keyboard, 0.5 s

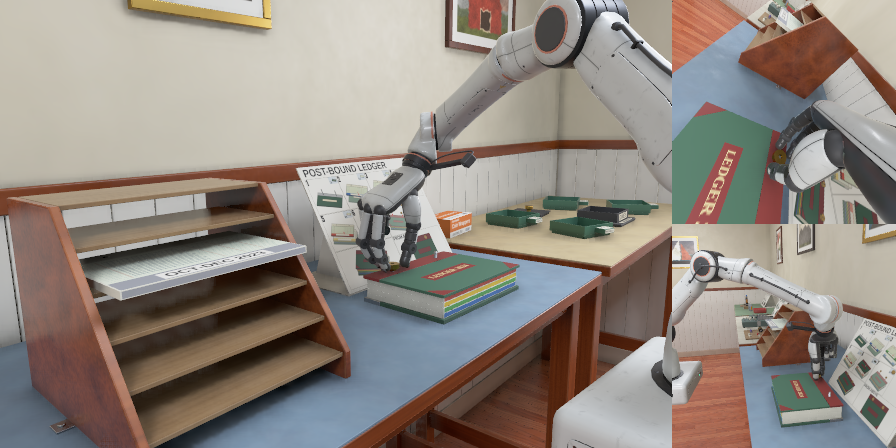R 110 271 1058, 0 100 1, -86 0 -51, 26, tips 27 40 177, 31 91 178, 2 84 177, -14 59 88, -31 58 80. Base. Camera 351, 0 18 98, 100 2 0

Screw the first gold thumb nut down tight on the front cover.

> f1 x19 thumb -6 16 -2 index 3 -15 -2 middle 10 -4 -2
